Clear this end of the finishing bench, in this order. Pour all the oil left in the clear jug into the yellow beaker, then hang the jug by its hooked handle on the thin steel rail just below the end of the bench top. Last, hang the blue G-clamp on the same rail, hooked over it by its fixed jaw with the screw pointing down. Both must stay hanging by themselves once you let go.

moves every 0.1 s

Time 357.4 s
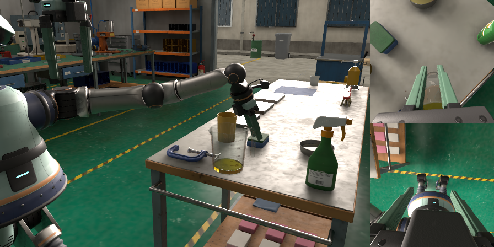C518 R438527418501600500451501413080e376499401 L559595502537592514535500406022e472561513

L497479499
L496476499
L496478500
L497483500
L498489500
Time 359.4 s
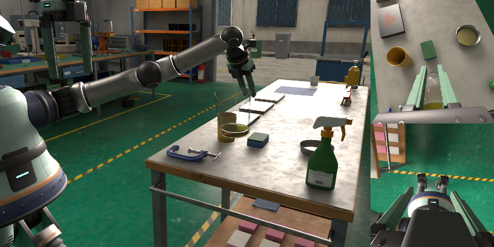C518 R438527418501600500451501413080e376499401 L555563526534583545579501438022e469542507

L492476537511483493500
L492476536512485493500
L491477539514485493500
L491478539515486493500
L491479540516487494500
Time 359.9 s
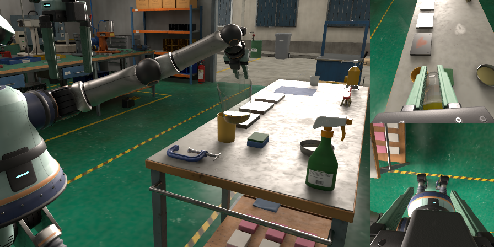C518 R438527418501600500451501413080e376499401 L551550547528563573593501464022e469541509

L491481541516489495500
L490483543517490495500
L490487546518490495500
L491494548519490496500
L491501549519491497500
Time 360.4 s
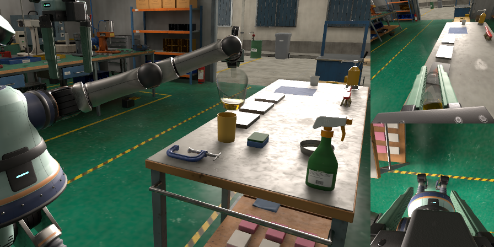C518 R438527418501600501451501413080e376499401 L546542572516532594599500483022e468546517

L490509549517493498500
L491514545514495499500
L494513532510496499500
L496509518506498499500
L498504507
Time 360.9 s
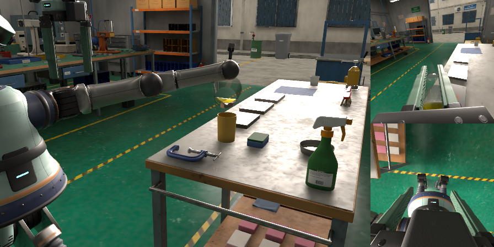C518 R438527418501600501451501413080e376499401 L542548592507507599600500493022e467555527

hold
L500499500500500500500
hold
hold
hold
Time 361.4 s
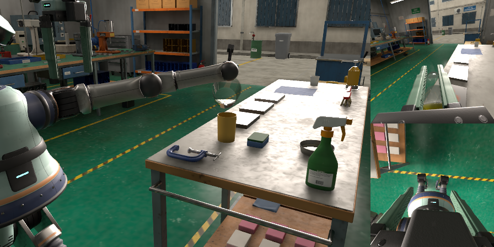C518 R438527418501600500451501413080e376499401 L542548593507507599600500493022e467555528

hold
L499499499
hold
hold
hold
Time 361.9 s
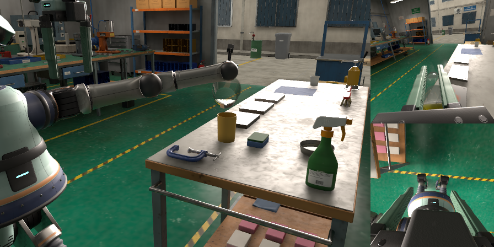C518 R438527418501600500451501413080e376499401 L541548592507507599600500493022e467555528

hold
hold
hold
hold
hold
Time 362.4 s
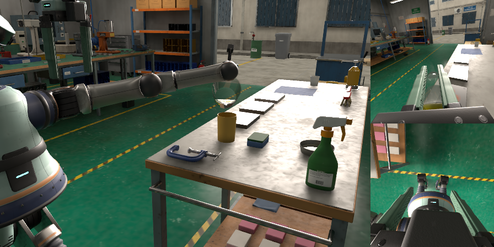C518 R438527418501600500451501413080e376499401 L541548592507507599600500493022e467555528

hold
L500499498502500499500
L501498497504500499500e499499501
L501498495507501499500
L501497493509501499500
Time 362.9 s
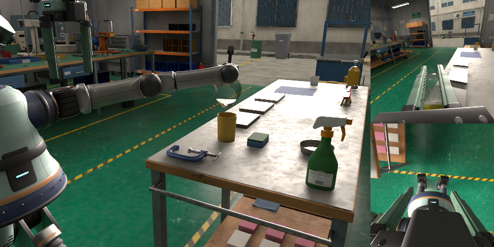C518 R438527418501600500451501413080e376498401 L542548591508501600600499492022e466556530

L501497492510501499500
L502496490511502499500
L501495490511503499500
L500494490510503499500
L500494488510503498500
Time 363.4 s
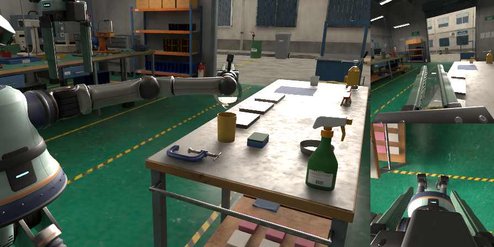C518 R438527418501600500451501413080e376498401 L543546586513481597599500487022e464559534

L501494487511504498500
L500494487511504498500
L499495486511504498500
L499495485510505498500
L499495485510505498500
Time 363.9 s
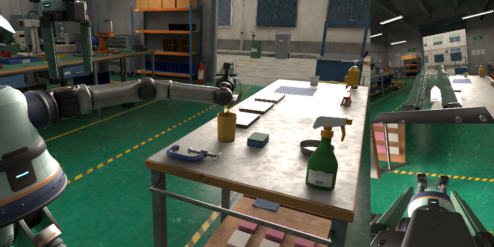C518 R438527418501600501451501413080e376498401 L543543578520462590598500478022e461561539

L498495485510505497500
L498496484510506497500
L497497483510507497500
L496497483511508496500
L495498483511509496500
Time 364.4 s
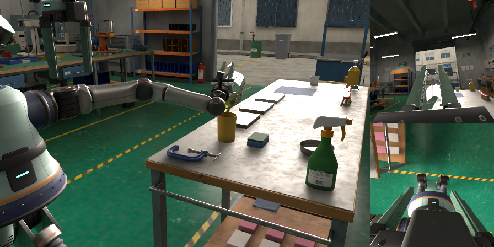C518 R438527418501600501451501413080e376498401 L542541569528445579594499466022e458563544

L494499483511509496500
L492499483510509495500
L491500484510510494500
L490501485510510494500
L489501486510510494500
